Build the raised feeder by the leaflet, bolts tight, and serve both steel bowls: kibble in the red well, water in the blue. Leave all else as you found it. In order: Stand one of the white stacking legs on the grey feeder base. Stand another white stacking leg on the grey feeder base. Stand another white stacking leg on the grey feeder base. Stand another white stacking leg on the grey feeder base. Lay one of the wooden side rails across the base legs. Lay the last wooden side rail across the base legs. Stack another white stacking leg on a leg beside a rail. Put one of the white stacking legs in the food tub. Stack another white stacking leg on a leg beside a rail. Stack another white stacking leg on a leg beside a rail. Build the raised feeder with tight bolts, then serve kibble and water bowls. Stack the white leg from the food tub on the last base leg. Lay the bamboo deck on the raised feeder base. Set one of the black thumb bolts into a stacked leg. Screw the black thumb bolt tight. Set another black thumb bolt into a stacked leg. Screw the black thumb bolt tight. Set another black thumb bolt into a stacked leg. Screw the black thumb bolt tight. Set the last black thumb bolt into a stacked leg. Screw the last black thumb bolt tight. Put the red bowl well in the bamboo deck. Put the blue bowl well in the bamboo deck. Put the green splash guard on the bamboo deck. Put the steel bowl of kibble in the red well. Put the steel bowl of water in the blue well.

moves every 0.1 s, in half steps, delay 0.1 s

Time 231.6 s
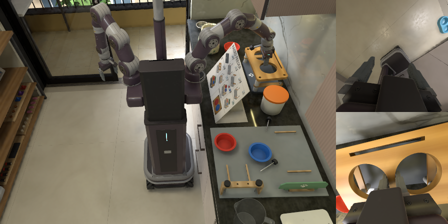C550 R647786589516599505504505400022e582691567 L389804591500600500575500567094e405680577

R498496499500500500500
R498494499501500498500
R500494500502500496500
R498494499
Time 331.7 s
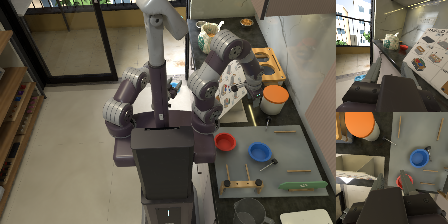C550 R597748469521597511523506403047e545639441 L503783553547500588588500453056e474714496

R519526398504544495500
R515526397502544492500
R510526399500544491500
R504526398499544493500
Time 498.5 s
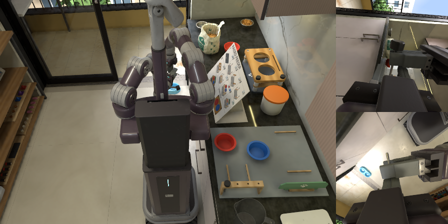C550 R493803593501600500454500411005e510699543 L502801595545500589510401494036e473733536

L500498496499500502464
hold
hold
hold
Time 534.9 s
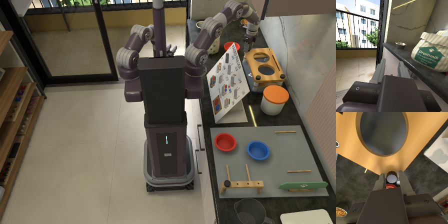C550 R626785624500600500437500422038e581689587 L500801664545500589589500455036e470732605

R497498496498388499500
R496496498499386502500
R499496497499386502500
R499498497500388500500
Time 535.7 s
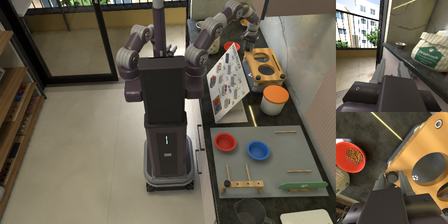C550 R626785624500600500583500444038e581689587 L500801664545500589589500455036e470732605

R499496497500388500500
R497496496498388499500
R497498496498388499500
R496498498500388500500
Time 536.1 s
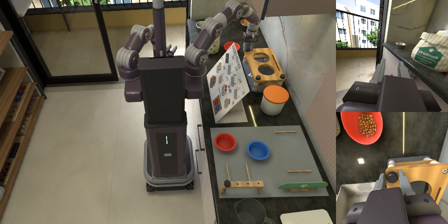C550 R626785624500600499597500523038e581689587 L500801664545500589589500455036e470732605

R498498499500388500500
R499496497500386500500
R499496497500386500500
R499496497500404500500
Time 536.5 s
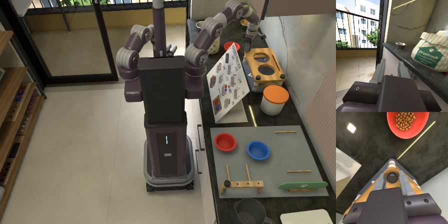C550 R626785624500600500548500588038e581689587 L500801664545500589589500455036e470732605

R496498498500448500500
hold
hold
R499498497501500498462
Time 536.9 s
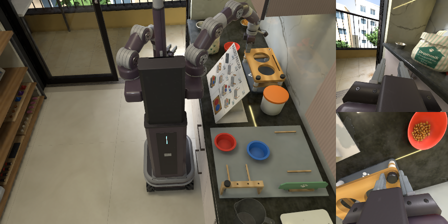C550 R626785624499600500516500599038e581689587 L500801664545500589589500455036e470732605

hold
hold
hold
R498496499500518500500
R498498499500560500500
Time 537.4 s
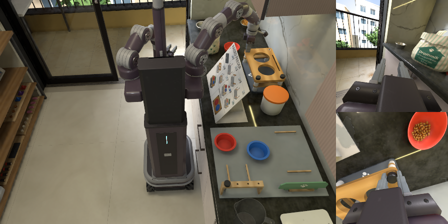C550 R626785624500600500516500599029e581689587 L500801664545500589589500455036e470732605

R499498497500596500500
R499498497500610500500
R499498497500612500500
R497498496501614498500
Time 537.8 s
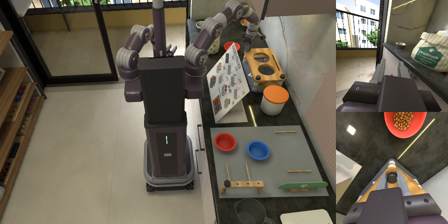C550 R626785624500600499569501573028e582689587 L500801664545500589589500455036e470732605

R497498496501614498500
R497498496501612498500
R497498496501612498500
R495498496501612498500
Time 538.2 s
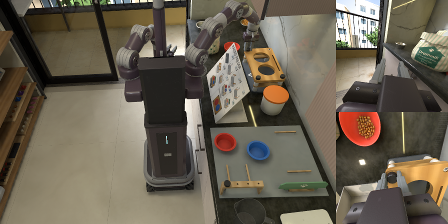C550 R626785624499600499600501498028e582689587 L500801664545500589589500455036e470732605

R495498496501614498500
R495498496501614498500
R495498497501614498500
R495498497501612498500
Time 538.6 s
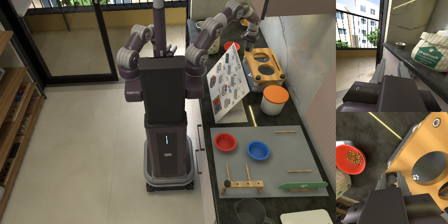C550 R626785624499600499566500425029e582689587 L500801664545500589589500455036e470732605

R495498497501612498500
R495498497501614498500
R495498497501614498500
R494498499503612499500
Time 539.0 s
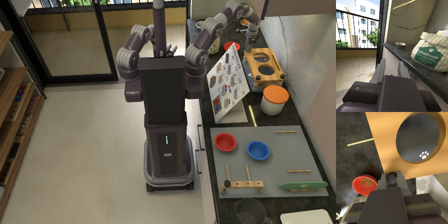C550 R626785624500600499489499401028e582689587 L500801664545500589589500455036e470732605

R494498499503612499500
R494498499503612499500
R496498500503612499500
R496498500503614499500
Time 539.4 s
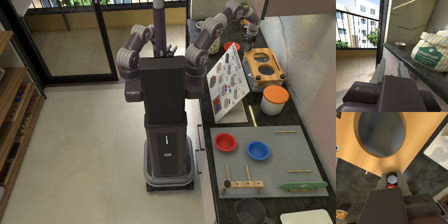C550 R626785624499600499420499440028e582689587 L500801664545500589589500455036e470732605

R496498500501596498500
R496496500501554498500
hold
hold
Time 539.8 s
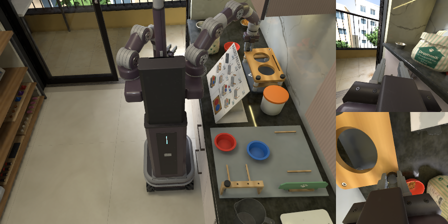C550 R626786624499600499400499501028e582689587 L500801664545500589589500455036e470732605

R496496498500500500500
hold
hold
hold
R497496496500500500500
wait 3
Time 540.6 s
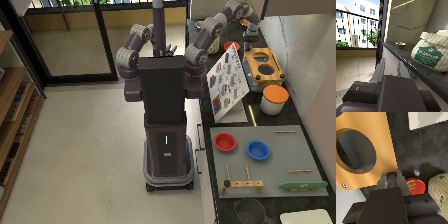C550 R626786624499600499400499503028e582689587 L500801664545500589589500455036e470732605

hold
R496496498500500500510
hold
hold
R499498497
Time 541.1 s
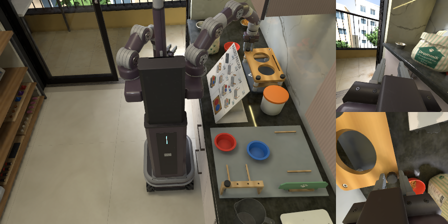C550 R626785624499600499400499503038e582689587 L500801664545500589589500455036e470732605

R500500500501478498500
R497498501501434498500
R496496500501400498500
R496496498500388500500
